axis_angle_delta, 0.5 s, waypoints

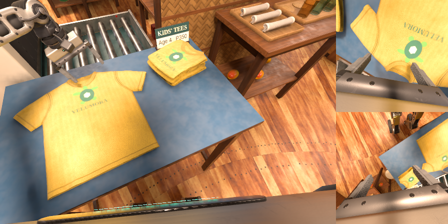R 330 -230 449, 0 0 -100, 0 100 0, 110. L 581 257 82, 4 -27 -96, -50 83 -25, 110. Base. Head -5 57. Camera 110 -6 479, 54 -5 -84, -9 -100 0

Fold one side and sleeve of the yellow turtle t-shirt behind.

right position: 0.0 0.0 0.0
left position: 4.2 -2.0 0.8; rotation: 0.89 -0.33 -0.33 18.5
base: 0.0 0.0 0.0
head: 0.1 0.0
